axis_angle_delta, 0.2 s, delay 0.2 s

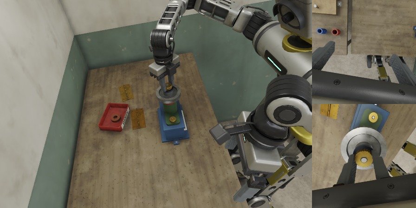R 431 -168 1014, 0 0 -100, -87 -49 0, 31. L 387 310 1168, 27 -7 -96, -26 -96 0, 110. Base. Camera 542 541 1648, -5 -70 -71, -97 21 -14

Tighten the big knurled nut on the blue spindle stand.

right position: 0.0 0.0 0.0; rotation: 0.00 0.00 -1.00 3.2; gripper: 0.0
left position: 0.0 0.0 0.0
base: 0.0 0.0 0.0
